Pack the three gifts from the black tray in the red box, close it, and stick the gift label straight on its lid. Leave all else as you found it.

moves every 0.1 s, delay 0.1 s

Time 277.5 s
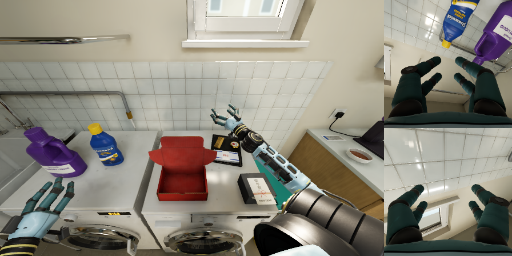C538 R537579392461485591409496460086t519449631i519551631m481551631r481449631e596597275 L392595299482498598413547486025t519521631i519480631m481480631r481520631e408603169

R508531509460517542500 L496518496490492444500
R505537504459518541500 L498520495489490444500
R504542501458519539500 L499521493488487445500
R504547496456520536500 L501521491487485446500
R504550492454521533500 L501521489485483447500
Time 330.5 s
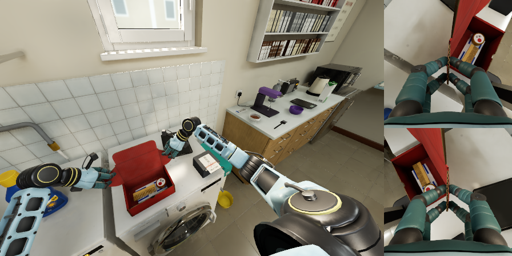C538 R466623357442581497501505600000t519494631i519507631m481506631r481493630e556595311 L410623324531581550588495453000t518507630i519494631m481493631r481506631e406602225

R500502487499523505500 L512502494504477497500
R499502487499523506500 L512503495504477497500
R498503487499523506500 L512503495505477497500
R498503487500522507500 L513504495506478497500e517516482
R498504486502522509500 L514505495508479497500
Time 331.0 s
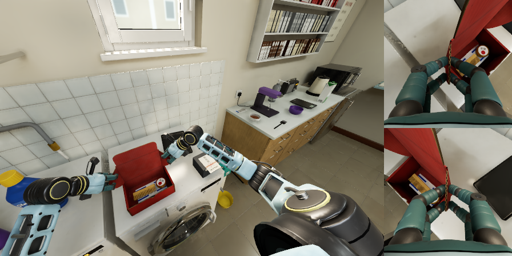C538 R466624353439578516532506594000t519493631i519506630m481506631r481493630e562600305 L413624322515578561598494483000t518508631i519494631m481493631r481506631e411609218

R498505485503521510500 L514505494510479497500
R498506485503521511500 L514506494511479498500
R498506485503521511500 L514506495511479498500i500522486
R498506486503520512500 L513507496512480498500
R498508486506518513500 L513509495515482499500
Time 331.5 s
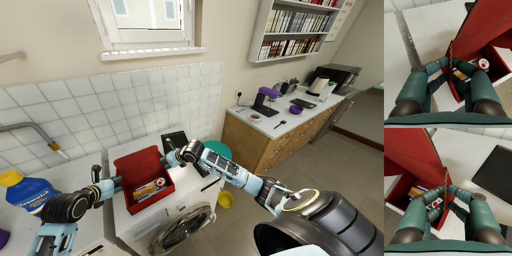C538 R465625348438569537558509581000t519493631i519506630m481506631r481492631e566607295 L418625320497569572599491512000t518508631i519495631m481494631r481506631e421616209

R500511485509516515500 L513512493518484501500
R502513484513513516500e509518450 L513514490520487503500
R504515484515510516500 L512516489522491506500
R505518485518506516500 L510518488522495508500
R506519486520503515500 L509520488523498511500
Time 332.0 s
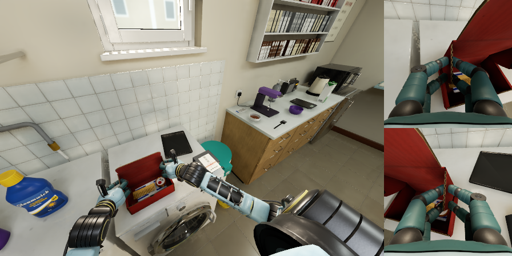C538 R465629343436550558572513568000t519493631i519506630m481506631r481492631e568615277 L422629318479550584594487531000t518508631i519495630m481494630r481507631e436621197

R506520487521501513500 L508521488521499512500i500521487m500524486
R506519489519500512500 L507520489520500512500
R505517491516500510500t500518490i500479488m500475485 L506518492517500510500
R504514493513499508500 L505515494513501507500
R502509495 L504511496508501504500
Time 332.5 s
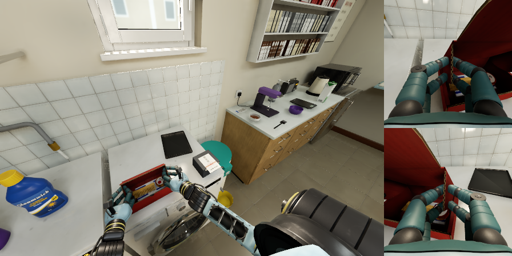C538 R467635339431521569572508569000t519493631i519506630m481506631r481492631e565618255 L425635314472520594595493530000t518509631i519495630m481494630r481507631e452620187

hold
L501503498
Lt500483491i500520488
L501501499500500500500
hold
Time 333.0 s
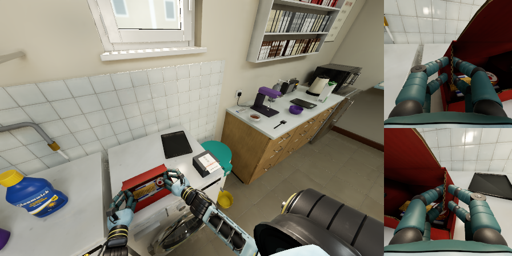C538 R468638338430513570571506570000t519493631i519506630m481506631r481492631e561619248 L425638313472513595596494529000t518508631i519495630m481494630r481507631e458619187

hold
hold
R501499498t500509496i500489495m500487494r500513494
R502499497t500501500i500501500m500500501r500499500
Rt500498500i500502500m500502500r500498500
R503499496t500496500i500504500m500504500r500496500
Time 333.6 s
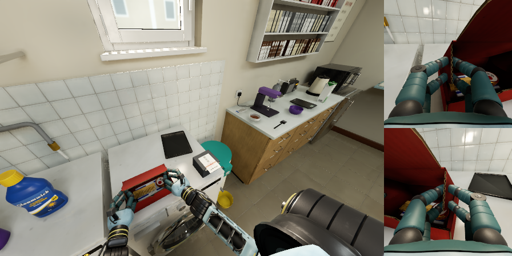C538 R468638338430513570571506570000t519492632i519507630m481506631r481491631e562619248 L426638313472513595596494529000t518508631i519495630m481494630r481507631e459619188

R509498490t500490499i500510500m500511499r500491499 L500500499
R517496481t500499499i500502500m500503499r500499499
R524494474501499499500t500491500i500511501m500512499r500490500
R526491471502498496500i500507500m500508500r500494500
R518491472505494490500t500493500m500507500
